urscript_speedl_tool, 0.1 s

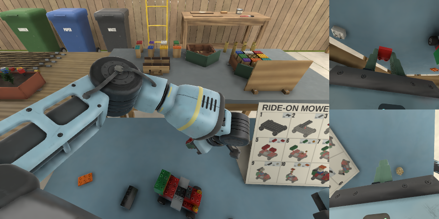R 345 436 47, 1 100 0, -14 0 -99, 0. L 109 471 318, -35 86 38, -73 1 -68, 31. Base. Head 20 43. Camera 1298, 0 68 73, 100 0 0

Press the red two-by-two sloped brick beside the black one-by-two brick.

speedl(in_tool([0.000, 0.000, 0.000, 0.00, 0.00, 0.00]), a=5) # right
rq_move(253) # right
speedl(in_tool([0.117, 0.232, -0.157, -0.33, -0.03, -0.57]), a=5) # left
rq_move(253) # left
set_base([0.000, 0.000, 0.00])
set_head([0.00, 0.00])
